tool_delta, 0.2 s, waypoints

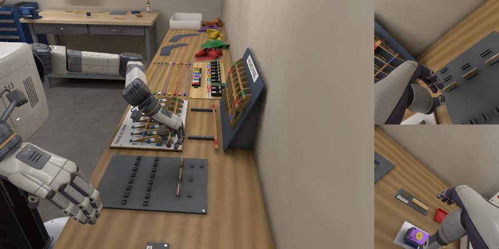R -217 383 328, 0 100 -1, 100 0 -7, 96, tips 15 -12 123, 21 106 124, 4 106 125, -13 107 122, -28 104 102. L -46 562 749, 5 100 0, -100 5 7, 10, tips 15 -35 124, 24 -59 125, 6 -60 126, -10 -41 66, -21 -39 59. Base. Camera 646, 0 54 84, 100 -1 0

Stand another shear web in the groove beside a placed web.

R500500500500500500500 L554488500500500500501t500500500i500500500l499500500 B500500500
